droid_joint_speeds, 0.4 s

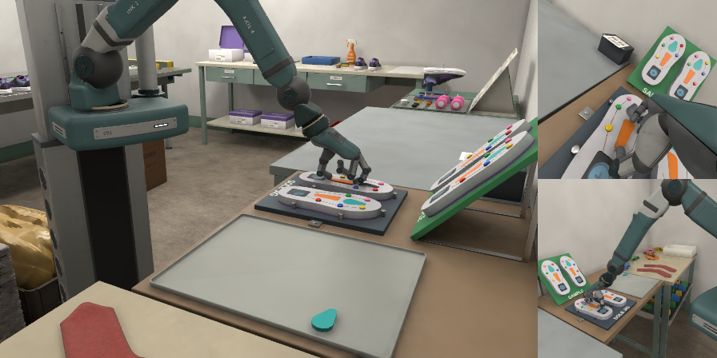R joints -38 42 106 -4 16, 509 385 31, -10 13 -99, 90 43 -3, 32, tips 16 15 109, 16 79 109, 6 45 64. Torso joints 624. Camera 1171 -352 388, -74 58 -34, 62 79 0

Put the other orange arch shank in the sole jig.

[0.00, 0.00, 0.00, 0.00, 0.00, 0.71, 0.000, -0.022, 0.008, -0.003, 0.021, 0.008, 0.000, 0.000, 0.000, 0.000]
